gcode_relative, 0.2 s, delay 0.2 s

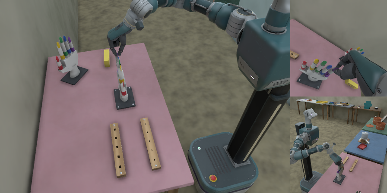R 582 -255 254, 8 5 -100, 99 -11 8, 0, tips 16 41 124, 16 54 125, 7 45 62, -10 43 56, -22 42 51. Base. Camera 638 561 856, -14 -65 -74, -97 24 -4

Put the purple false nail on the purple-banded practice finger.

G91 G1 X-0.9 Y-0.1 Z-0.9
